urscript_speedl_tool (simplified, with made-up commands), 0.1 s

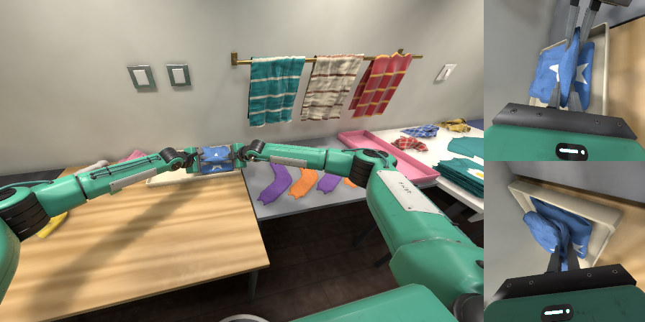R -80 498 632, -67 58 46, 13 70 -70, 11. L -172 495 619, 46 58 68, 14 70 -70, 14. Base. Head -12 38. Camera 1342, 0 62 78, 100 0 0

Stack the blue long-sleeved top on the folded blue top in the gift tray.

right: speedl(in_tool([0.002, 0.014, 0.002, -0.12, 0.02, 0.11]), a=5)
right: rq_move(236)
left: speedl(in_tool([-0.006, 0.015, 0.004, -0.11, -0.03, -0.01]), a=5)
left: rq_move(234)
set_base([0.000, 0.000, 0.00])
set_head([0.00, 0.00])
